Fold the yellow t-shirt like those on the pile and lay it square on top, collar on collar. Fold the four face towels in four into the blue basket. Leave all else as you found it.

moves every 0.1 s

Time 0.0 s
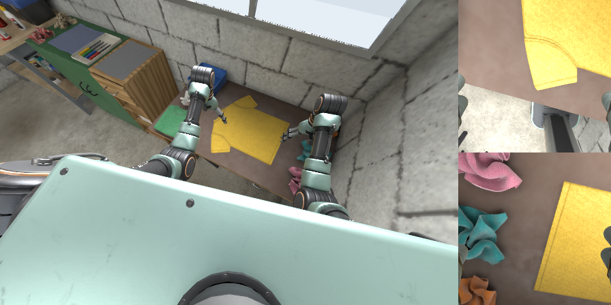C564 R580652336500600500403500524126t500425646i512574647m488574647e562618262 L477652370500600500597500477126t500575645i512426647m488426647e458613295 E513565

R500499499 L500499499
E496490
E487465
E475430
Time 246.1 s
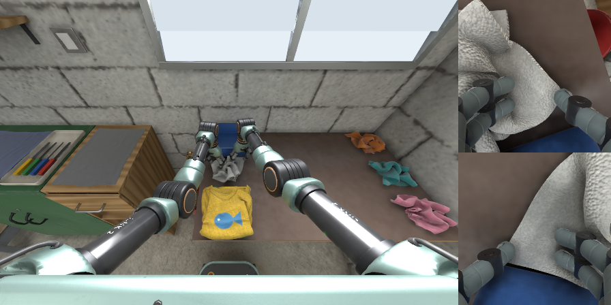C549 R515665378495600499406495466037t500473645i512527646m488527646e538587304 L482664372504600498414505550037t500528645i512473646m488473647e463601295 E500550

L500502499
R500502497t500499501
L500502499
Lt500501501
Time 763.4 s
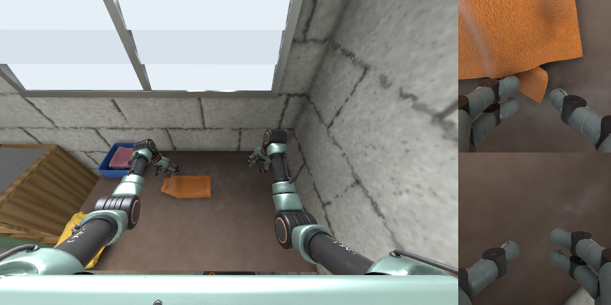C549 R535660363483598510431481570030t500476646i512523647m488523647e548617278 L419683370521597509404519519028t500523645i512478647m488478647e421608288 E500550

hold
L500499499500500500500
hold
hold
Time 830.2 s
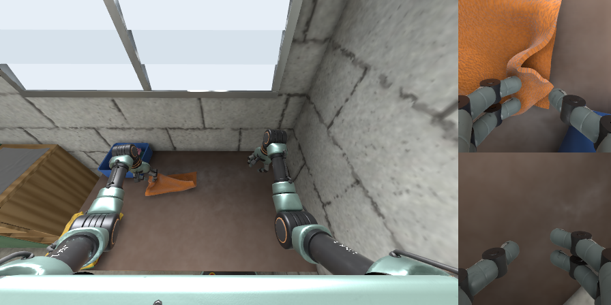C549 R535660363483598510431481570030t500476646i512523647m488523647e548617278 L393678358500600507401501483026t500522646i512479647m488479647e409612276 E500550

Lt500499500i500501500m500501500
L501497499t500502500i500498500m500498500
L503492499
L506486498501499500500m500497500
L507483498501498500500
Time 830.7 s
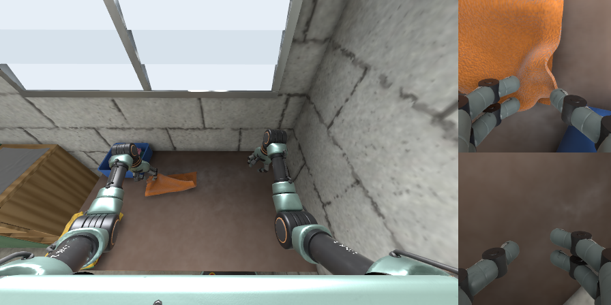C549 R535660363483598510431481570030t500476646i512523647m488523647e548617278 L394676358500600507401501483029t500524646i512477647m488478647e409613275 E500550

L509482498500497500500t500503500i500497500m500496500
L516484500500494500500
L526487502500491499500
L530489503500489499500
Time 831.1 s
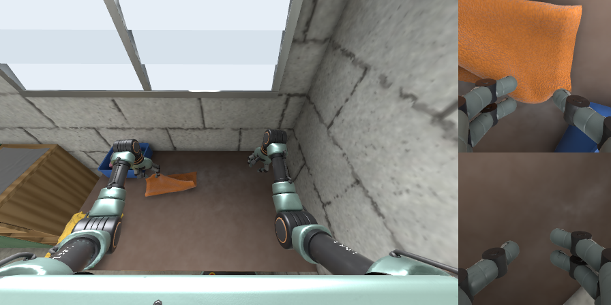C549 R535660363483598510431481570030t500476646i512523647m488523647e548617278 L400670358500600508403502475035t500526646i512475647m488474647e411614275 E500550

L532488503500489499500
L531488502500489500500
L530488502500490499500
L530488502500489499500
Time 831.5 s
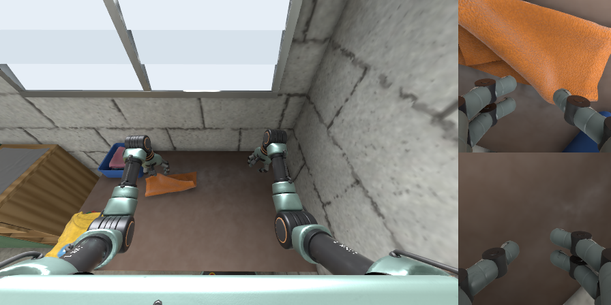C549 R535660363483598510431481570030t500476646i512523647m488523647e548617278 L412665359500600508408503460035t500527646i512475647m488474647e419616276 E500550

L530489503500489499500
L531495504499489499500
L531501504499489499500
L531505504499488500500
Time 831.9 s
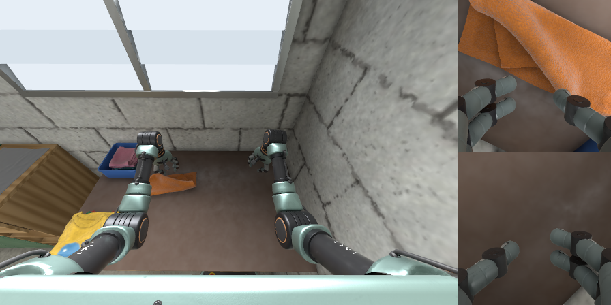C549 R535660363483598510431481570030t500476646i512523647m488523647e548617278 L425663361500600506416503446035t500527646i512475647m488474647e428617278 E500550

L529505505499488500500
L519502503
L507500500
hold
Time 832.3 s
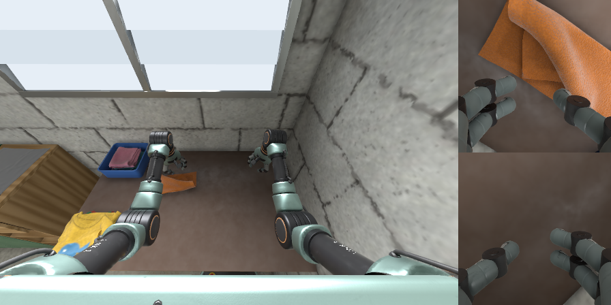C549 R535660363483598510431481570030t500476646i512523647m488523647e547617278 L432665363499600505422503437035t500527646i512475647m488474647e434617280 E500550

L499499498500500499500
hold
L500499499
L501499499500501500500t500502500i500498500m500498500
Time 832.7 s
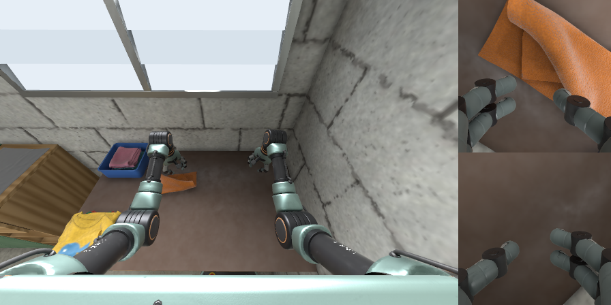C549 R535660363483598510431481570030t500476646i512523647m488523647e548617278 L433665363500600505422503437035t500527646i512475647m488474647e434617280 E500550

L501500499500507500500
L501500500500515500500
L500501500499519500500
L500501500499519500500
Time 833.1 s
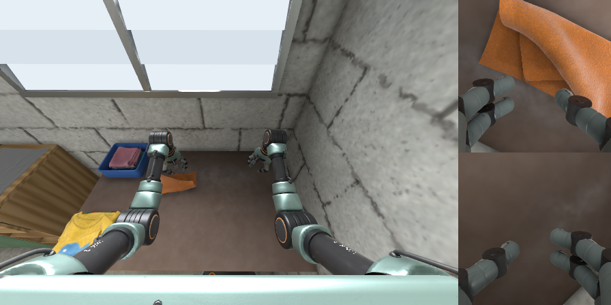C549 R535660363483598510431481570030t500476646i512523647m488523647e548617278 L433666363501600505413503451039t500529646i512473647m488472647e434616281 E500550

L501501500499519500500
L501500500500519500500
L501500500499519500500
L501500500499519500500
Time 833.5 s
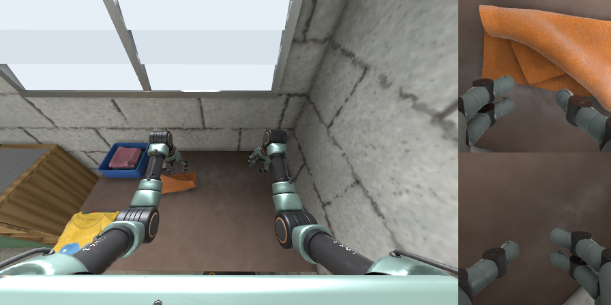C549 R535660363483598510431481570030t500476646i512523647m488523647e548617278 L433666363502600503403503477039t500529646i512473647m488472647e434616282 E500550

L501500500499519500500
L501501500499519500500
L501501500500519500500
L502501500500520499500
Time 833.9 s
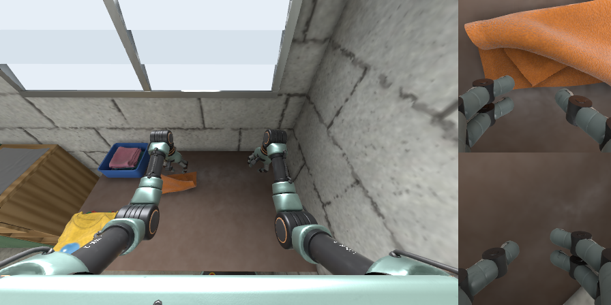C549 R535660363483598510431481570030t500476646i512523647m488523647e548617278 L433667364503600501400503505039t500529646i512473647m488472647e434615283 E500550

L501501500499519499500
L501500500499519500500
L500501500500519500500
L501504499500519500500
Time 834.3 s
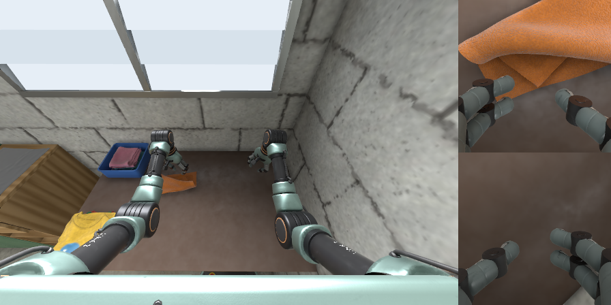C549 R535660363483598510431481570030t500476646i512523647m488523647e548617278 L434668364503600499405504532039t500529646i512473647m488472647e434614285 E500550

L500504500500519500500
L501504500500519500500
L501504500500519500500
L501504500500519500500
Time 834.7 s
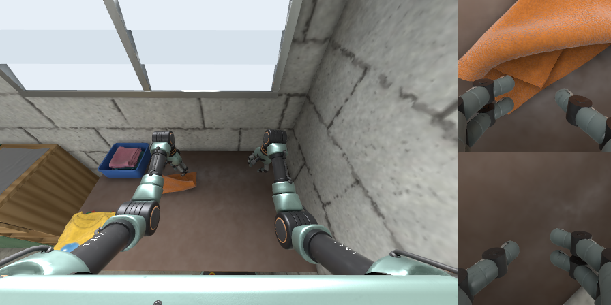C549 R535660363483598510431481570030t500476646i512523647m488523647e548617278 L434670364503600498418504557039t500529646i512473647m488472647e435613286 E500550

L501503500500519500500
L501504500500519500500
L501504499500519500500
L500504499500519499500
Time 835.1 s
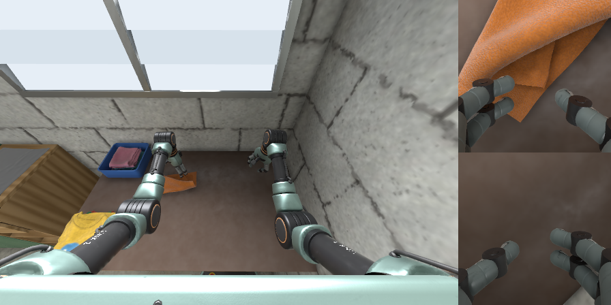C549 R535660363483598510431481570030t500476646i512523647m488523647e548617278 L434672365503600497436504577039t500529646i512473647m488472647e435612287 E500550

L500503500500519499500
L500504500500519500500
L501504500500520500500
L501505499500518500500
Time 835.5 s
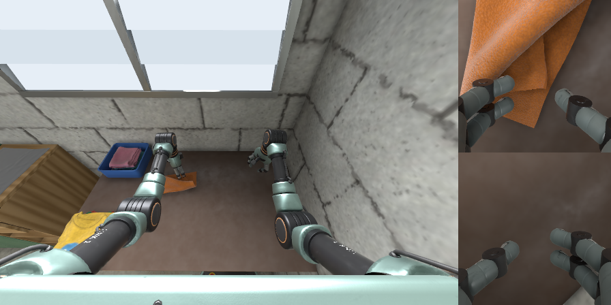C549 R535660363483598510431481570030t500476646i512523647m488523647e548617278 L434675365502600496460505592039t500529646i512473647m488472647e435611288 E500550

L501509499500511500500
L501514499
L500517499
L500516498500500500500
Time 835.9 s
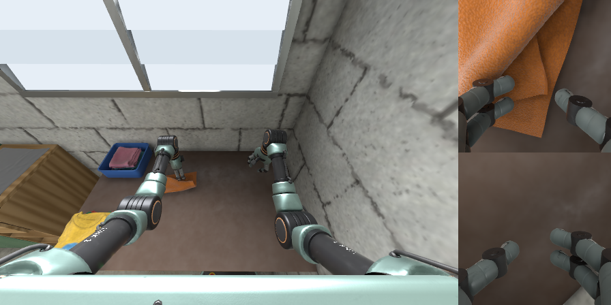C549 R535660363483598510431481570030t500476646i512523647m488523647e548617278 L434680365502600495470505595039t500529646i512473647m488472647e436610289 E500550

L500510498
L501503499
hold
hold
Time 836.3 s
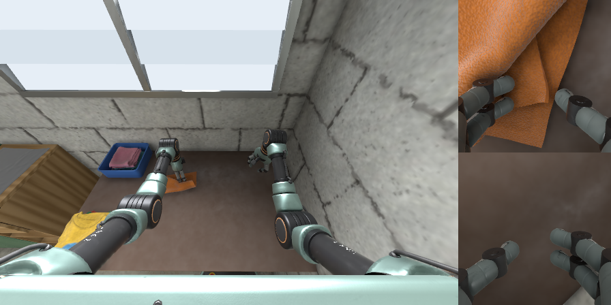C549 R535660363483598510431481570030t500476646i512523647m488523647e548617278 L434683365502600495470505595039t500529646i512473647m488472647e436610289 E500550

hold
hold
hold
L499499498
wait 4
L500500499
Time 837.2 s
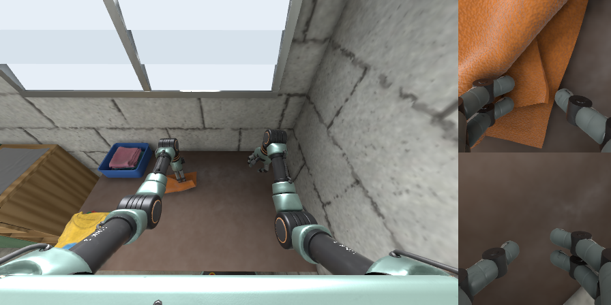C549 R535660363483598510431481570030t500476646i512523647m488523647e548617278 L434683365502600495470505595039t500529646i512473647m488472647e436610289 E500550

L500501499
L500501499
L500501499
hold
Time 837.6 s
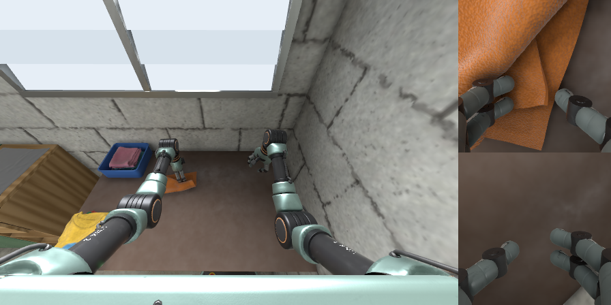C549 R535660363483598510431481570030t500476646i512523647m488523647e548617278 L434684365502600495470505595039t500529646i512472647m488472647e436610290 E500550

L500501498i500500499m500501499
hold
hold
Lm500501500
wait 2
L500500499501500501500
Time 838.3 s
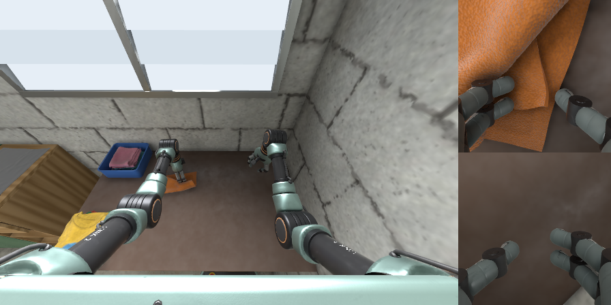C549 R535660363483598510431481570030t500476646i512523647m488523647e548617278 L434684365502600495470505595039t500529646i512473646m488472646e436610290 E500550

L500500499503500501500i500499501
L501501498504500501500t500497499i500501500m500502500
L501501497t500491497i500505499m500506499
L501501497t500483494i500512497m500512497
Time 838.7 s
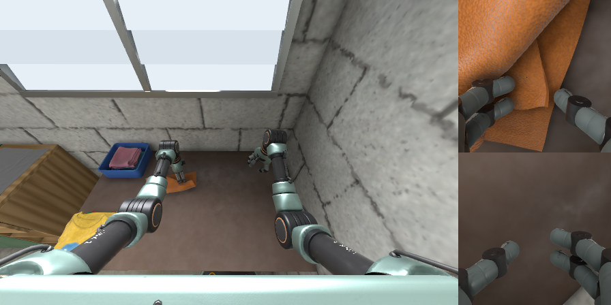C549 R535660363483598510431481570030t500476646i512523647m488523647e548617279 L434684365501600498470502595035t500526645i512474646m488473646e436612287 E500550

L501501497t500476491i500518495m500519495
L501501498t500475489i500522493m500523493
L500500497t500483493i500517495
L500500497500500500500t500493499i500510498m500510498
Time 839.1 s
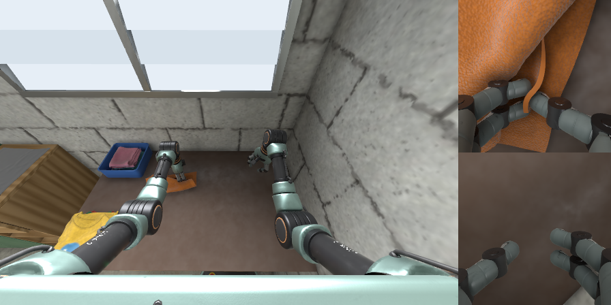C549 R535660363483598510431481570030t500476646i512523647m488523647e548617278 L434685364501600498470502595000t500504637i512489642m488490642e436613286 E500550

L500500497t500498502i500505500m500504500
L501500496499500500500t500501503i500502501m500502501
L501501495t500503503i500501501m500500501
Lt500503503i500500501m500500501
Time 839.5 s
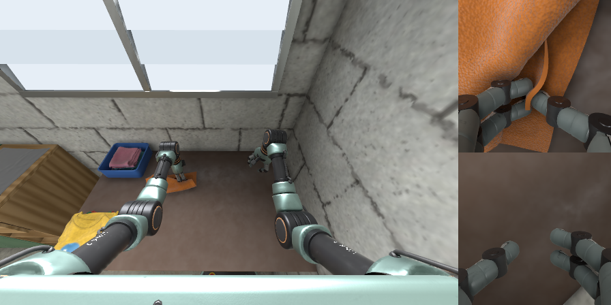C549 R535660363483598510431481570030t500476646i512523647m488523647e548617278 L434685363501600498470502595000t500505640i512491643m488491644e436613286 E500550

L501501495499500499500t500504503i500498501m500498501
L501502494t500501502i500499501m500499501
L502502494498500500500
L502501495t500495498i500502500m500502500
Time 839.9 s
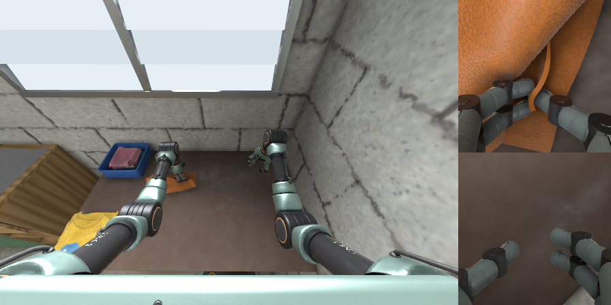C549 R535660363483598510431481570030t500476646i512523647m488523647e548617278 L435685362501600497470503595000t500508643i512492643m488492643e436613285 E500550

L502501495t500491496i500504499m500505499
L501502495499500499500t500485493i500510497m500510497
Lt500483491i500511496m500511496
L501501496t500477486i500515493m500515493
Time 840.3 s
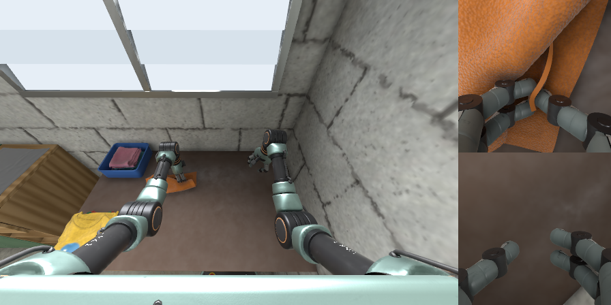C549 R535660363483598510431481570030t500476646i512523647m488523647e548617278 L435685362502600496470505595000t500508643i512494643m488494644e436613285 E500550

Lt500475485i500517492m500517492
hold
L501502497
Lt500475484m500517491
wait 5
L503494499499500500500
L507489500498501500500
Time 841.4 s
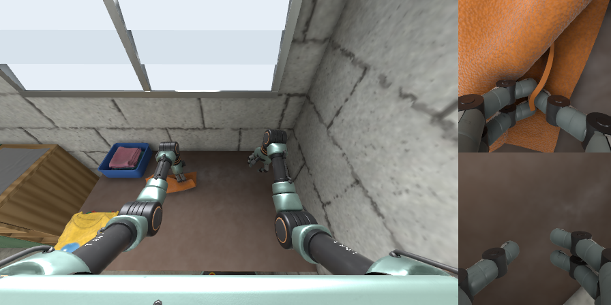C549 R535660363483598510431481570030t500476646i512523647m488523647e548617278 L435684362502600495470505595000t500507643i512494643m488495644e436613286 E500550

L509485502
L508483502499500500500i500517491
L508483500499500500500
L508484497499500499500
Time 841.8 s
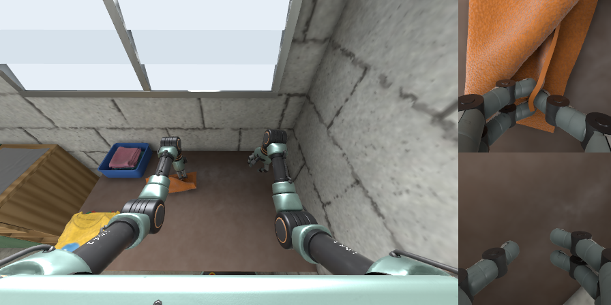C549 R535660363483598510431481570030t500476646i512523647m488523647e548617278 L438678363502600493470507595000t500506643i512494643m488495644e438612287 E500550

L508484496499500499500
L507484495
L507485496499500500500
L507485495
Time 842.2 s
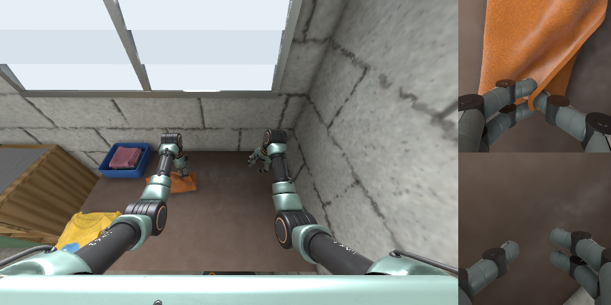C549 R535660363483598510431481570030t500476646i512523647m488523647e548617278 L441672361503600492470508595000t500506643i512494643m488495644e440613286 E500550

L505486493499500500500
L502489490498500500500
L501490489498500499500
L501489489498500499500
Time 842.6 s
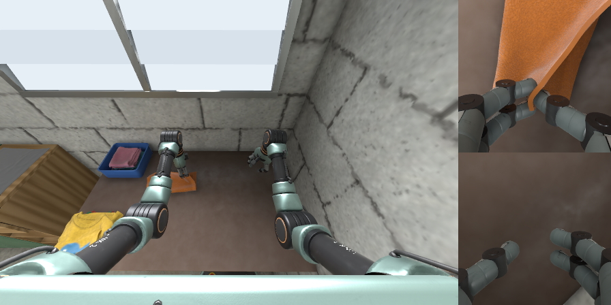C549 R535660363483598510431481570030t500476646i512523647m488523647e548617278 L443668358503599490470510595000t500506643i512494643m488495644e440614284 E500550

L501489489
L501490490498500500500
L501494493
hold
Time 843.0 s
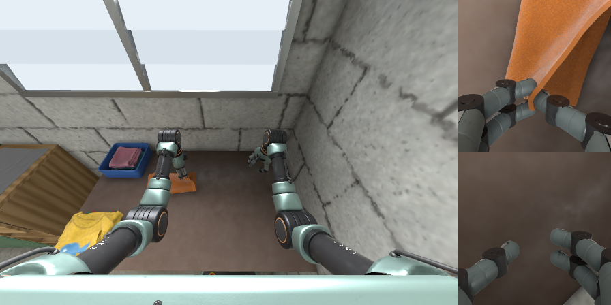C549 R535660363483598510431481570030t500476646i512523647m488523647e548617278 L443664355503599488470513595000t500506643i512494643m488495644e440616282 E500550

hold
L500499499
hold
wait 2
L502502503502501500500
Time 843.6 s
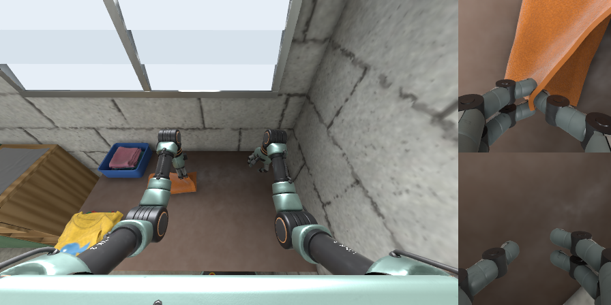C549 R535660363483598510431481570030t500476646i512523647m488523647e548617278 L443664355503599488470513595000t500506643i512494643m488495644e440616282 E500550

L504505507503501500500
L505506508503501501500
L505505509504501501500
L505505509504501501500
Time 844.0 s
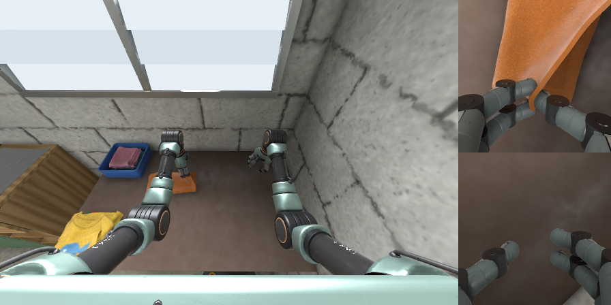C549 R535660363483598510431481570030t500476646i512523647m488523647e548617278 L445667358502600492472509596000t500506643i512494643m488495644e442615283 E500550

L505506509504500501500
L504507507504500501500
L504509506503501501500
L504510506503501501500
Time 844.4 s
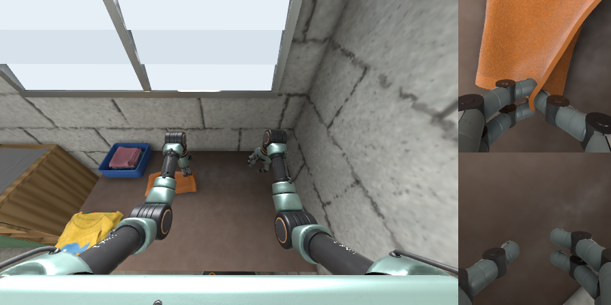C549 R535660363483598510431481570030t500476646i512523647m488523647e548617278 L446670362501600497472504596000t500506643i512494643m488495644e444614284 E500550

L505510507503501500500
L504509506502501500500
L504509505502501501500
L503510504503500501500
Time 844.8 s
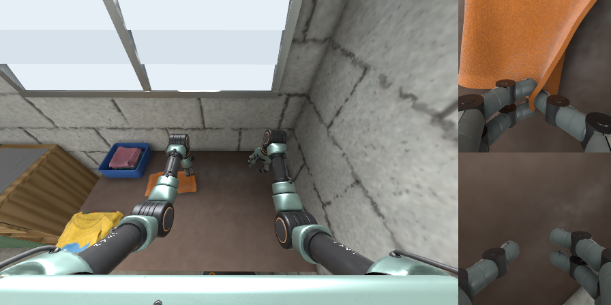C549 R535660363483598510431481570030t500476646i512523647m488523647e548617278 L448675365500600500474501596000t500506643i512494643m488495644e445613285 E500550

L503511502504500501500
L502511501504500501500
L502511500504500501500
hold
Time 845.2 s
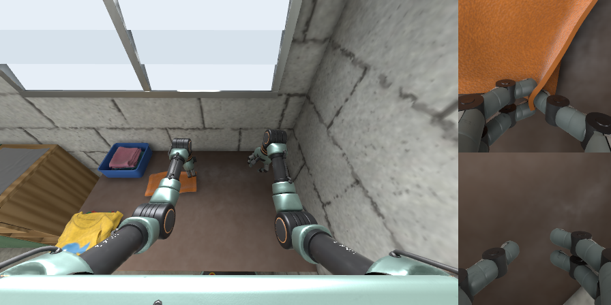C549 R535660363483598510431481570030t500476646i512523647m488523647e548617278 L449680366499600505474495596000t500506643i512494643m488495644e446614284 E500550

L501501499
hold
L500499499
hold
L499501498499500500500
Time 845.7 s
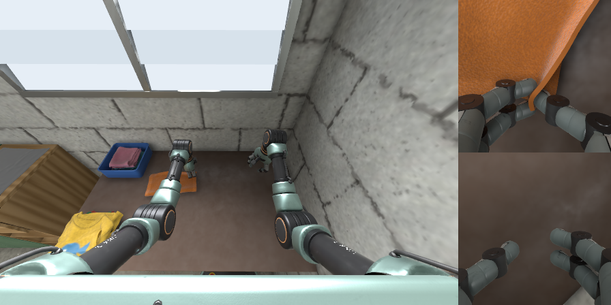C549 R535660363483598510431481570030t500476646i512523647m488523647e548617278 L449681366499600505473494596000t500506643i512494643m488495644e446614284 E500550

L499502496
L499503496499500500500
L499503495499500500500
L499501497499500500500
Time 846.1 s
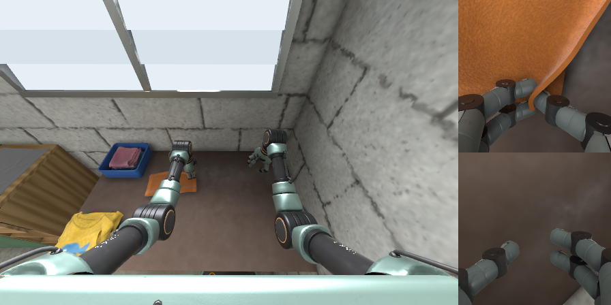C549 R535660363483598510431481570030t500476646i512523647m488523647e548617278 L449682365499600504473496596000t500506643i512494643m488495644e446614284 E500550

hold
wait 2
L500499500t500476485i500517492
L500499502t500485491i500510495m500509495
L500498503t500502499i500495501m500495501
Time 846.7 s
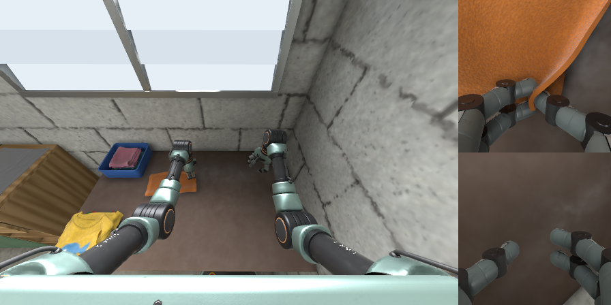C549 R535660363483598510431481570030t500476646i512523647m488523647e548617278 L448682366499600503473497596000t500506643i512494643m488495644e446614284 E500550

L499498502t500515503i500485503m500485503
L499498502t500518503i500483503m500483503
L499498503t500516503i500485502m500485502
Lt500507501i500493501m500493501
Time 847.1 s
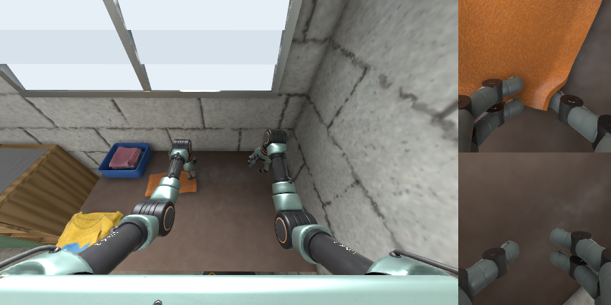C549 R535660363483598510431481570030t500476646i512523647m488523647e548617278 L448682367499600503473497596025t500522645i512479646m488480646e445613286 E500550

Li500498500m500498500
Li500501500
hold
L500498498i500500501
L499493498499498499500i500499500
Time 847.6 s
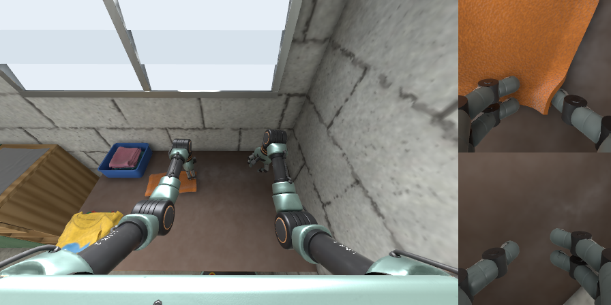C549 R535660363483598510431481570030t500476646i512523647m488523647e548617278 L448682367499600503473497596029t500524646i512477647m488477646e445613286 E500550

L498487498498496499500
L497482498498495499500
L495483497498494499500t500504500i500496500m500496500
L488486495499490499500
